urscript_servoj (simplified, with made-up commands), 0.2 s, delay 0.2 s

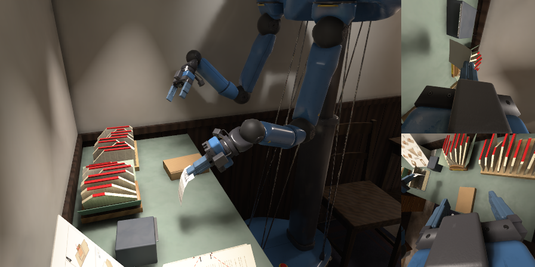R joints 5 14 122 35 -97 -5, 575 -132 289, 54 52 -66, 41 -85 -33, 94. L joints 26 12 101 30 -63 57, 649 380 204, 85 -9 -52, 52 -5 85, 0. Torso joints 830. Base. Camera 850 1134 680, -27 -87 -41, -95 30 -1
right: servoj([0.0893, 0.2490, 2.1236, 0.6063, -1.7007, -0.0953])
right: rq_move(1)
left: servoj([0.4500, 0.2122, 1.7665, 0.5280, -1.0916, 0.9960])
left: rq_move(254)
set_torso([0.830])
set_base([0.000, 0.000, 0.0000])

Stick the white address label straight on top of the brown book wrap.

right: servoj([0.0862, 0.2528, 2.1154, 0.6033, -1.6983, -0.0956])
left: servoj([0.4346, 0.2031, 1.7709, 0.5164, -1.0825, 1.0082])
left: rq_move(255)
